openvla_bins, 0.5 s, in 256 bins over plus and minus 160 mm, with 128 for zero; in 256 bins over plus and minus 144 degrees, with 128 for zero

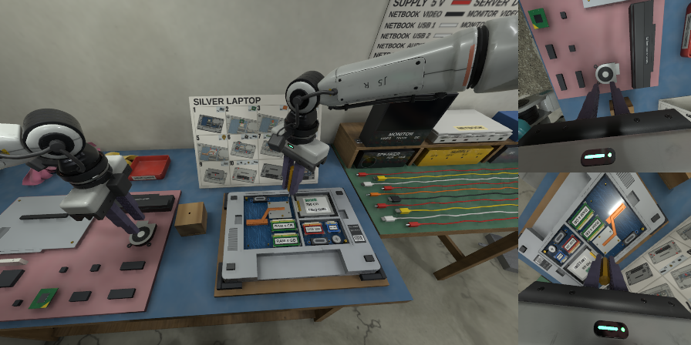R 86 40 522, 0 71 70, -66 -53 54, 17. L -307 124 468, 0 70 71, -5 -71 70, 26. Base. Head 0 45. Camera 1332, 0 -71 -71

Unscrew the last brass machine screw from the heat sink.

128 130 131 128 159 159 0 128 128 128 128 128 128 51 128 128 128 128 128
